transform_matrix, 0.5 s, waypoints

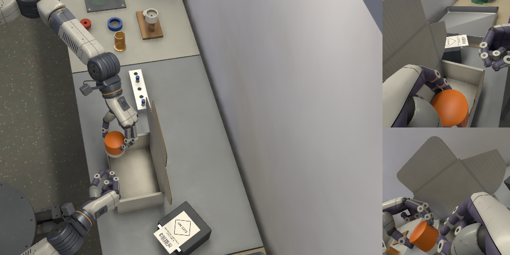R 521 -201 177, 15 97 -18, 99 -15 2, 0, tips 16 38 121, 17 54 122, 6 43 72, -10 40 64, -21 39 58. L 566 -94 168, -32 -30 -90, -69 73 0, 52, tips 16 -13 124, 24 -79 125, 6 -80 125, -10 -43 56, -22 -42 50. Camera 488 -866 1503, 20 49 -85, 97 -25 8
right matrix: 0.010 0.989 0.151 0.521 0.177 -0.150 0.973 -0.201 0.984 0.017 -0.176 0.177; gripper: 0.000; thumb: 0.016 0.038 0.121; index: 0.017 0.054 0.122; middle: 0.006 0.043 0.072; ring: -0.010 0.040 0.064; little: -0.021 0.039 0.058
left matrix: -0.652 -0.689 -0.317 0.566 -0.618 0.725 -0.303 -0.094 0.438 -0.002 -0.899 0.168; gripper: 0.052; thumb: 0.016 -0.013 0.124; index: 0.024 -0.079 0.125; middle: 0.006 -0.080 0.125; ring: -0.010 -0.043 0.056; little: -0.022 -0.042 0.050

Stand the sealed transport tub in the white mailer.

right matrix: 0.026 0.993 0.115 0.567 0.350 -0.117 0.929 -0.292 0.936 0.016 -0.351 0.180; gripper: 0.014; thumb: 0.015 0.026 0.124; index: 0.015 0.067 0.125; middle: 0.006 0.043 0.074; ring: -0.010 0.040 0.067; little: -0.021 0.039 0.060
left matrix: -0.238 -0.964 -0.117 0.607 -0.867 0.265 -0.422 -0.141 0.438 0.001 -0.899 0.165; gripper: 0.037; thumb: 0.018 -0.051 0.114; index: 0.022 -0.062 0.122; middle: 0.006 -0.061 0.119
